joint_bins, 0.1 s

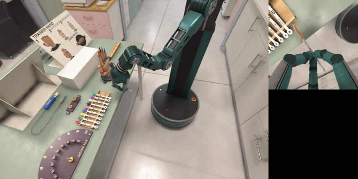R joints 28 42 92 -21 -96 -157, 530 -289 953, 2 -3 -100, -49 87 -3, 0, tips 0 -7 152, 9 5 153, -6 3 152. Torso joints 621. Base. Camera 922 9 1556, -54 -30 -79, -41 91 -7

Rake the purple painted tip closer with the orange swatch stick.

122 121 131 124 125 136 0 128 128 128 128 128 128 128 128 128 128 128 128 128
